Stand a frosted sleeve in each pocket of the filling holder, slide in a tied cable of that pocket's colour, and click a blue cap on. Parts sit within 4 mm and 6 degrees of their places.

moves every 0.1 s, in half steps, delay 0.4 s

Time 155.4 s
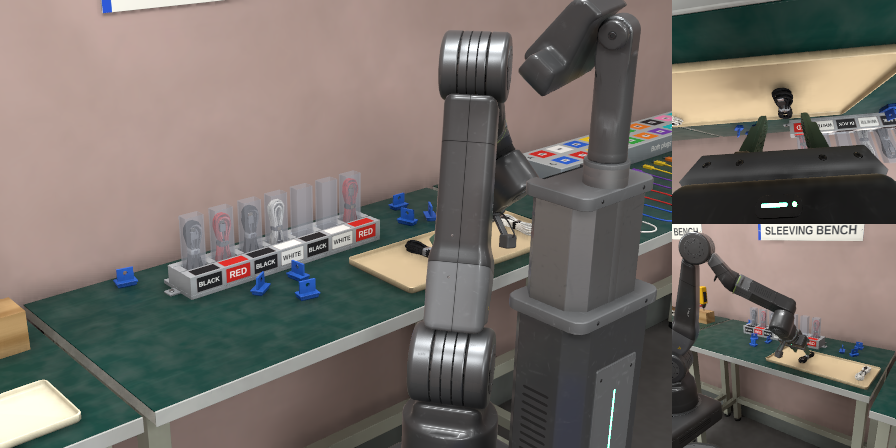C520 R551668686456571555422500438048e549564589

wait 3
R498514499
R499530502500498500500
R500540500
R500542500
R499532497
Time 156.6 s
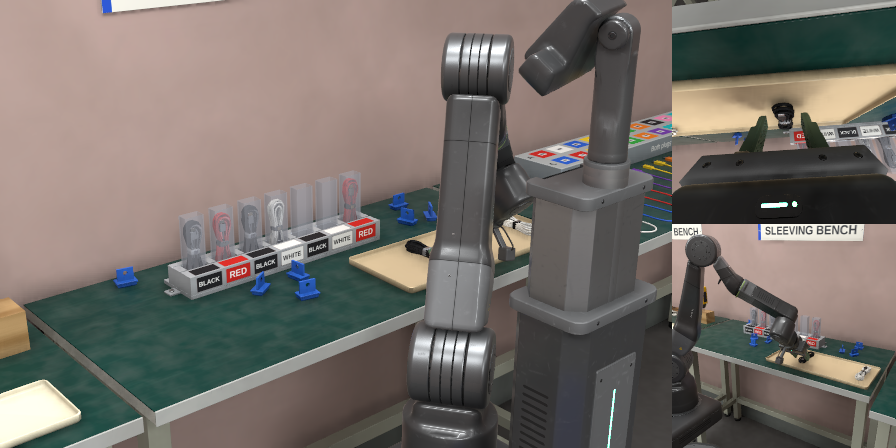C520 R551677687455571555422500437048e552566596

hold
hold
R499500497
hold
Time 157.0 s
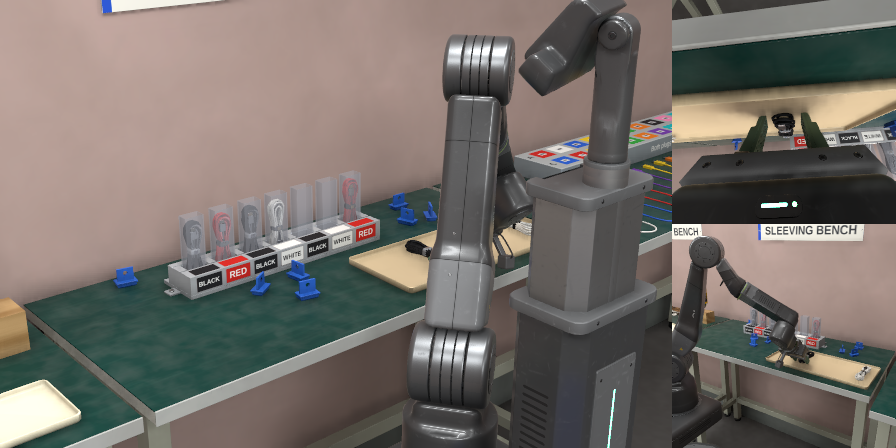C520 R551678686455571555422500437048e552566597

hold
hold
R499500497500500500491
hold
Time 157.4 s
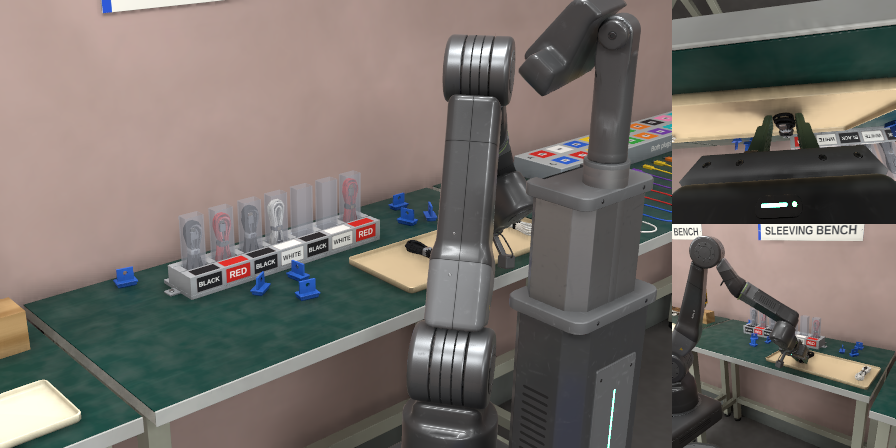C520 R551678687455571555422500437031e552566597

hold
R499478497
R497458497501498498500
R490446499508488490500
R480444502517476482500
R467444504522460474500
R454448504524450468500
R448450504527444465500
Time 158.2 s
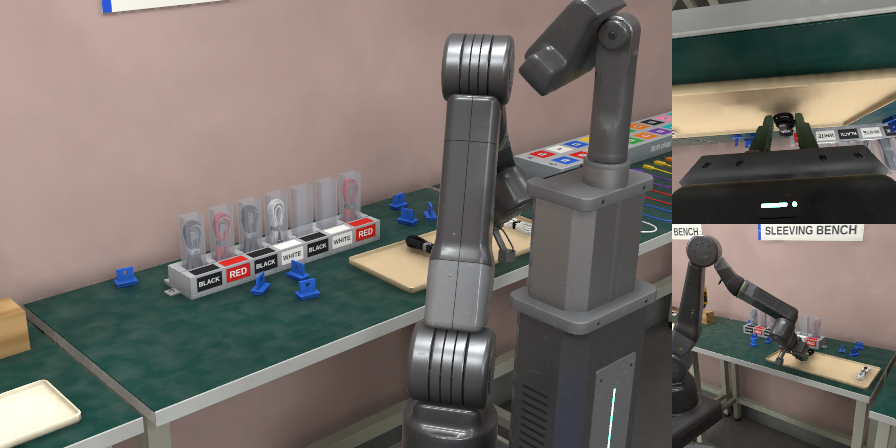C520 R551673686455571555423501436031e550564592

R446450505527440465500
R444450504527440465500
R443452506527440465500
R443452506527440465500
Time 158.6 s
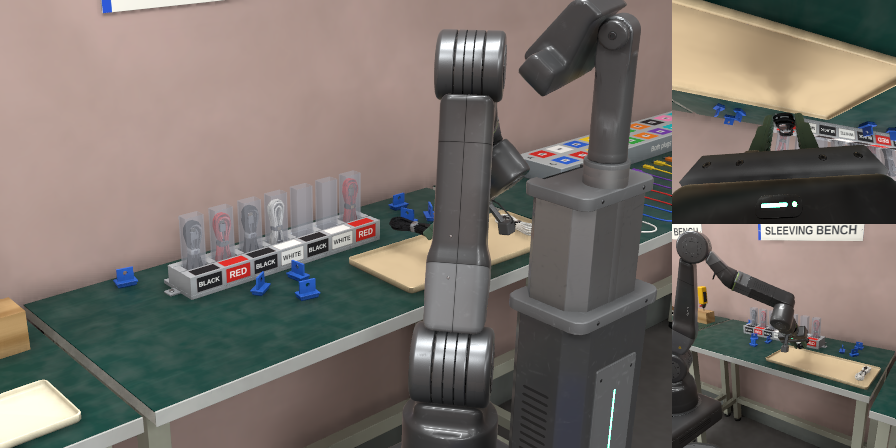C520 R543662687453572552450527418031e546562585

R442452508527440465500
R442454510529440465500
R442454510529440465500
R442454510528440467500
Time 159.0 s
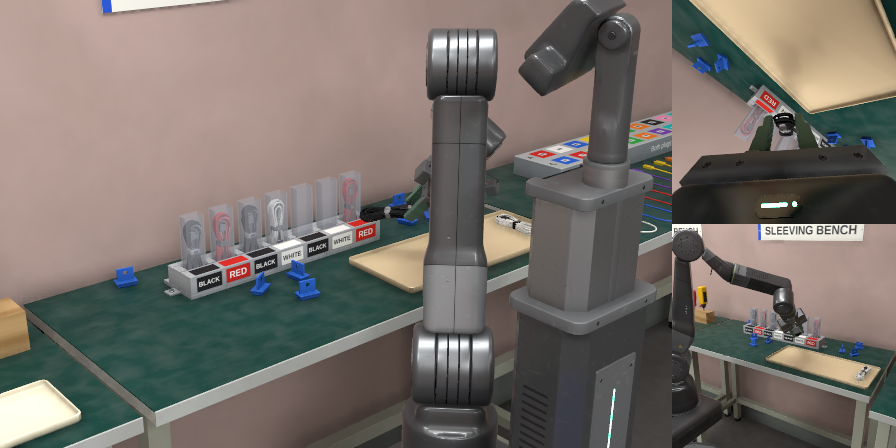C520 R531651689451575545500551414031e542561582

R441454512528440467500
R441454514528442467500
R439454513528442467500
R438456515528440467500
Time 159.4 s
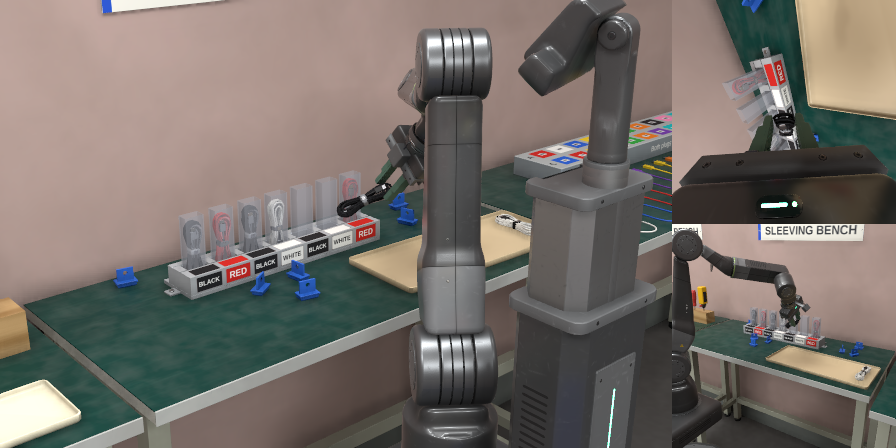C520 R519641691453579539550560438031e539561581

R439458518529440465500
R438458521529440465500
R435456523529440465500
R437460525528442467500
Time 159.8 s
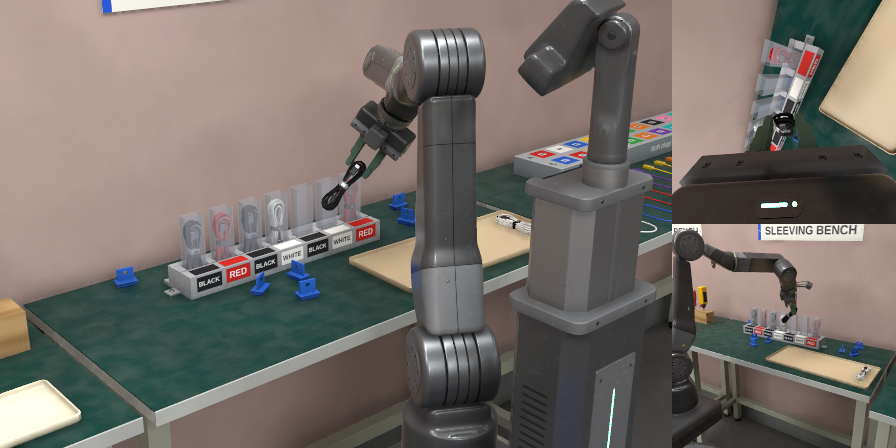C520 R506632694456583536583552480031e536562583

R438462528526444467500
R442470529523452470500
R448478529518462477500
R463488523513474485500
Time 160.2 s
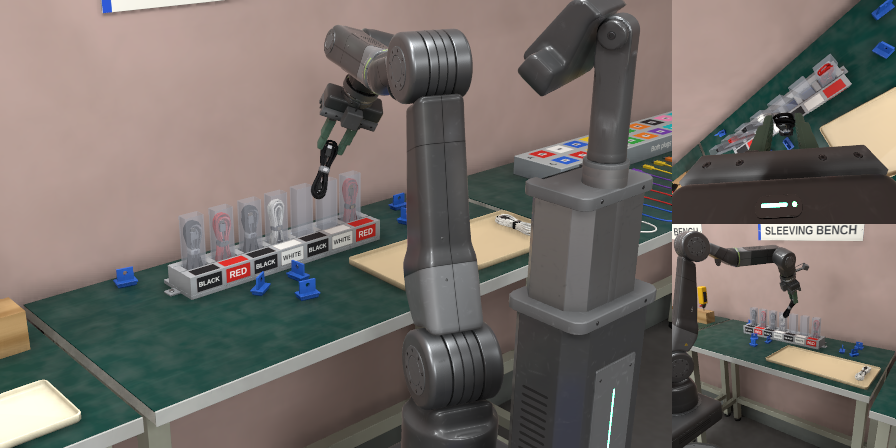C520 R492623699463586535591527530031e530563588

R475498519507486492500
R487502508
hold
hold
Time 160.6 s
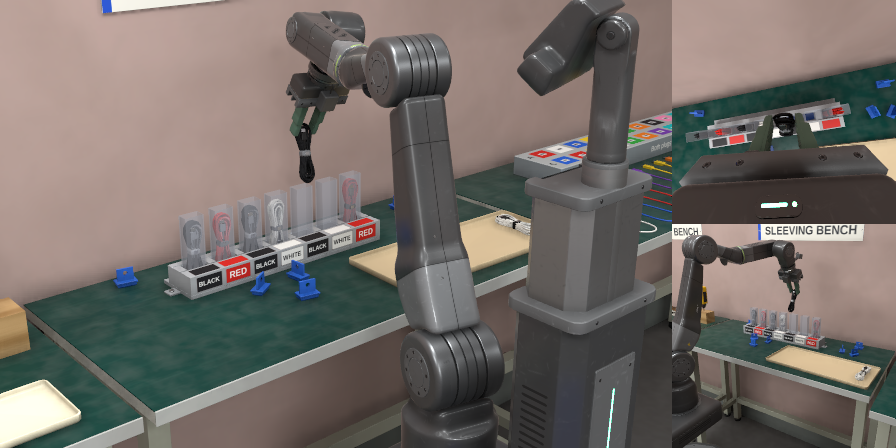C520 R480617705469587537579503561031e524566594

hold
hold
hold
hold
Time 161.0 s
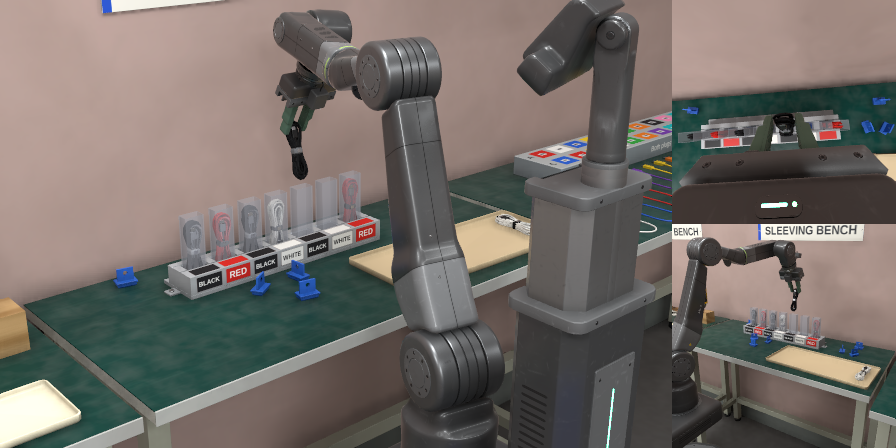C520 R478618707469587537577500564031e523567596

R503496499
R503496497
R503498497
hold
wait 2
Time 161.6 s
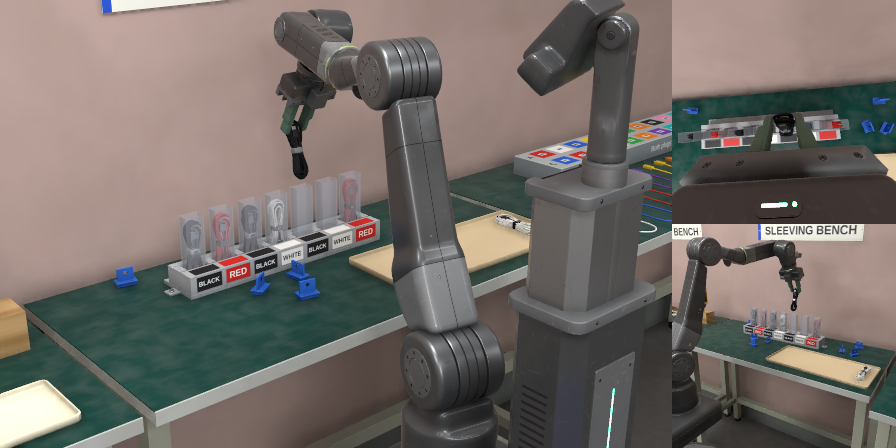C520 R478617707469587537577500564031e523567596

R499506497
R496516499501498498500
R496516501
R496512505
R496508505
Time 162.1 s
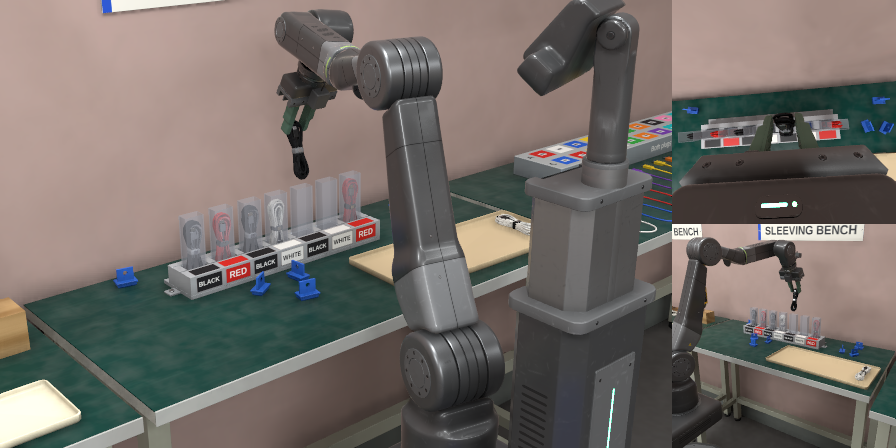C520 R478618707469587537577500564031e523567596

R494506504
R497504501503500503500
R503504497507500504500
R511510485513500511500
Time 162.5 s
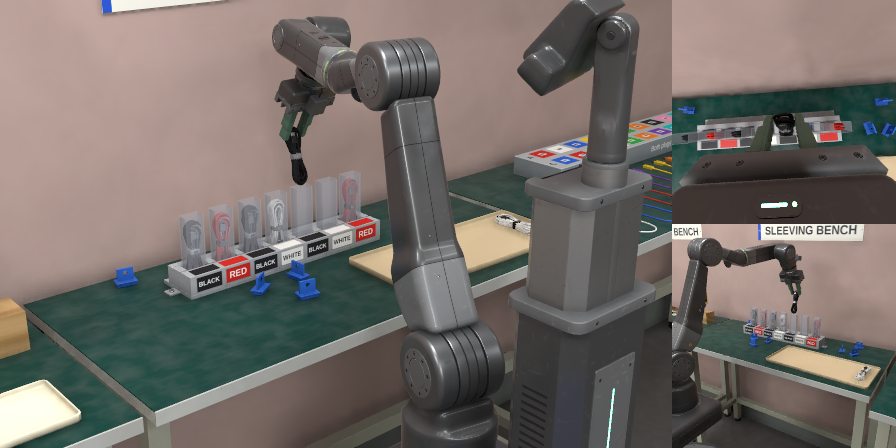C520 R477621708469588537576499564031e522567597

R517520476520500517500
R519532475521500518500
R518546479520500515500
R511558485515500511500
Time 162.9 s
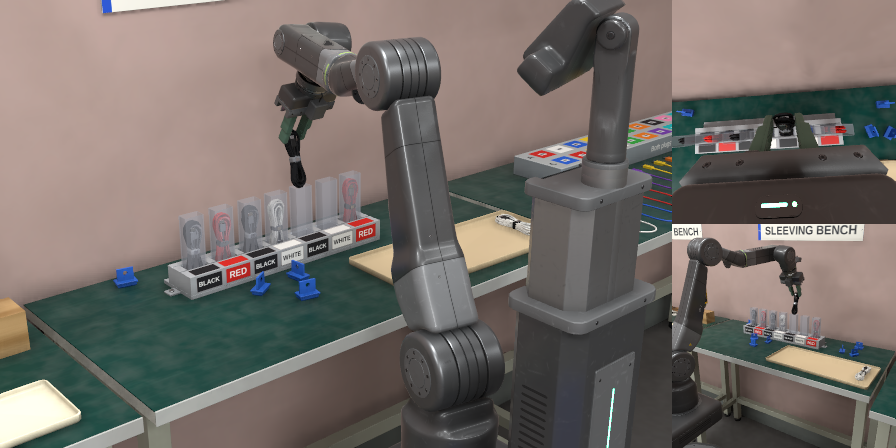C520 R477623708466584541576499564031e524566594

R508560490509500510500
R504554495504500506500
R501542496
R501526498
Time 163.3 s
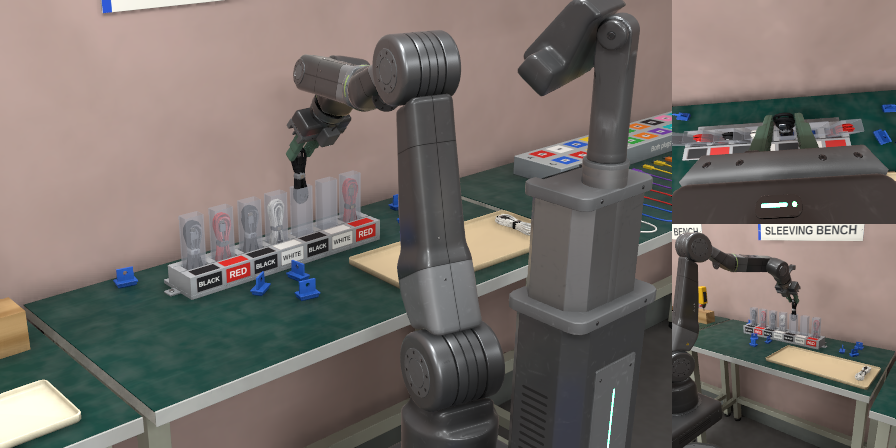C520 R481633703457573553576499564031e529563586

R501514498
hold
R501500498
hold
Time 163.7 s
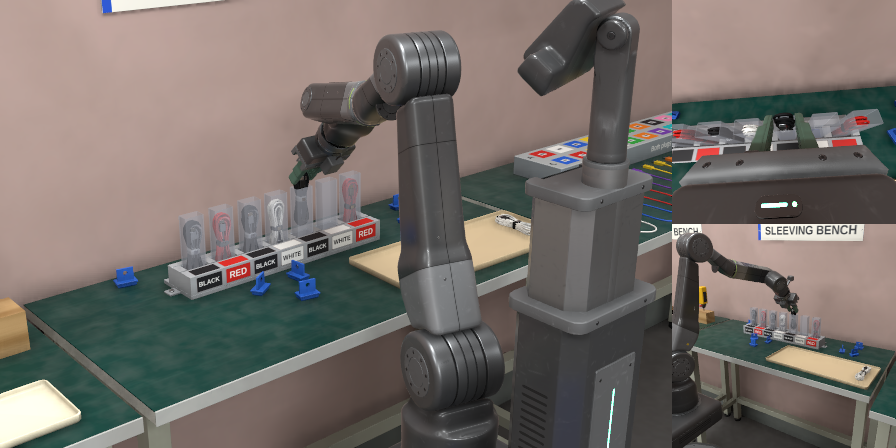C520 R481643703455571554576500564031e528564588

hold
R501498498500500500511
hold
hold
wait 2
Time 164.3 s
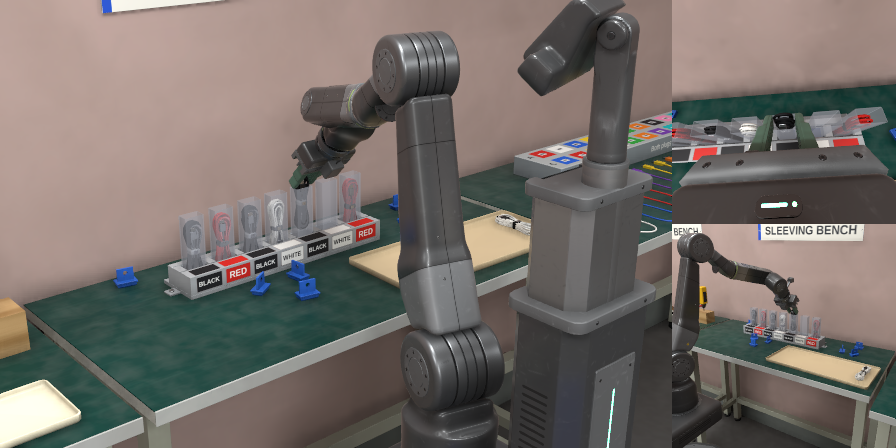C520 R481644703455571554577500564031e528564588

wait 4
R507482492502502501500
R517466487499504502506
R535468489495514509500
R554484497486526516500
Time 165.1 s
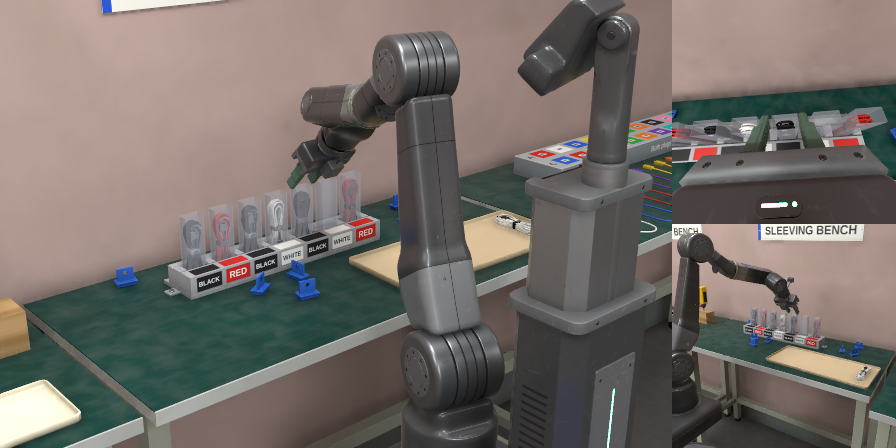C520 R481643703455571554577500564042e528564588

R573498503477538524500
R585508510471548530500
R593518512467554535500
R594520515466556537500
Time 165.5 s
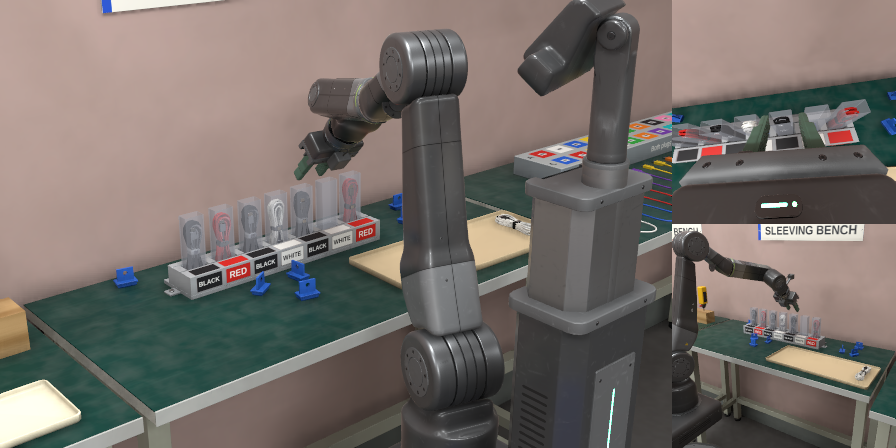C520 R488638701456571556583508556042e531562584

R594520515466556537500
R594522515466556537500
R594522515466556539500
R594522515468556540500
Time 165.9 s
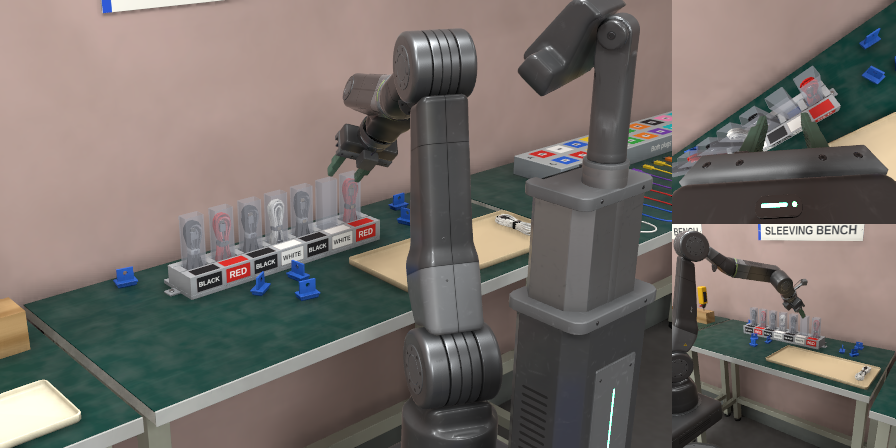C520 R507641704459573555591539516048e535562586

R592522514470556538500
R592522516470558538500
R592522516470556540500
R594522517471556541500
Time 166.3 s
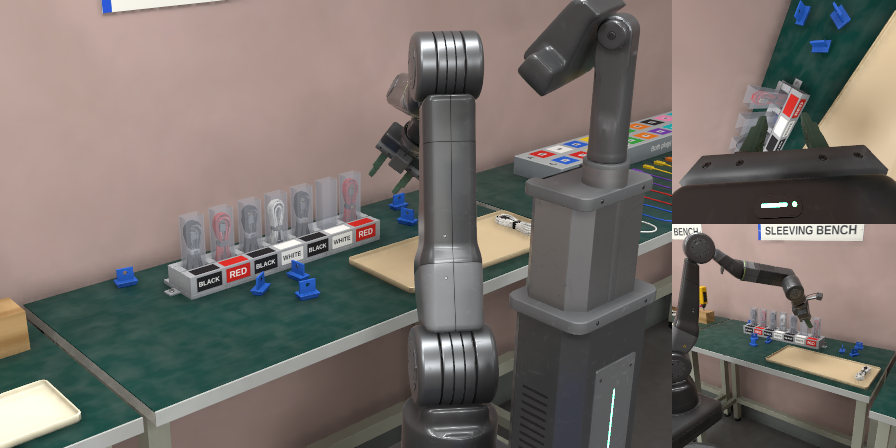C520 R528646708460575553572561467048e540564592

R595522517471556541500
R594522517473556544500
R595524517473556544500
R598522516475554544500
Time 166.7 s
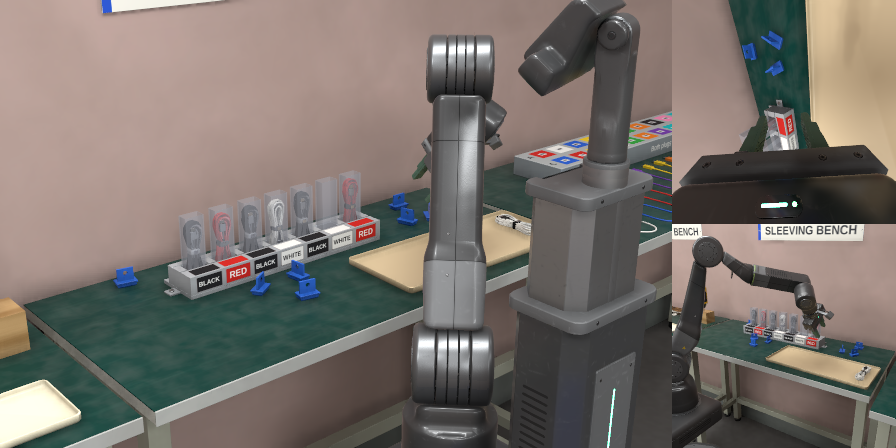C520 R548651712460575552530565430048e547567600

R597524518474554546500
R597524518476554547500
R599526519476552547500
R597524518478548547500
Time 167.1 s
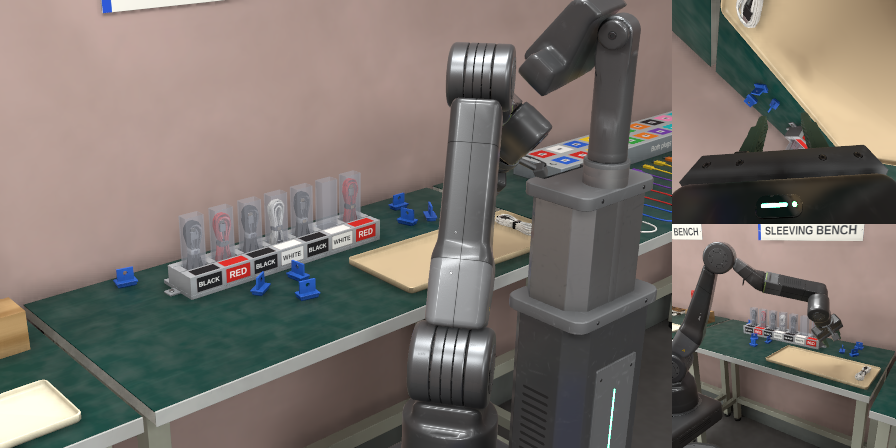C520 R569657716457573554478550416048e557572609

R587524517482542540500
R573522514485534531500
R552520509491520520500
R532518506494510511500
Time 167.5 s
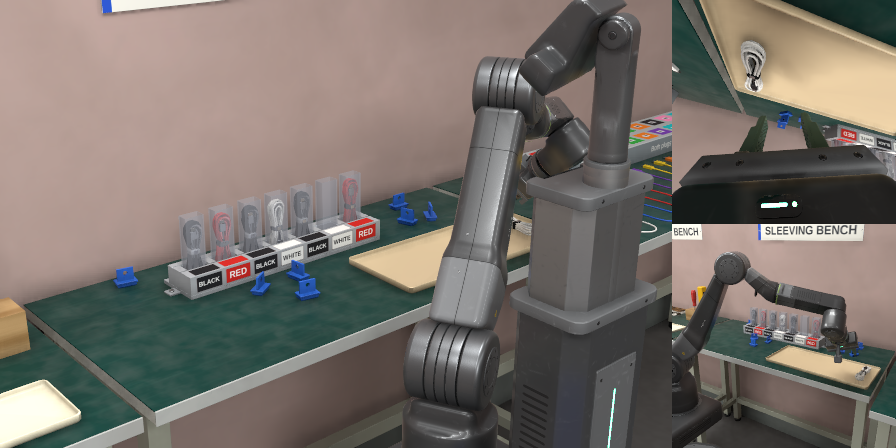C520 R590662721454567558435518427048e570580617

R514510503
R503502499500502500500
hold
hold
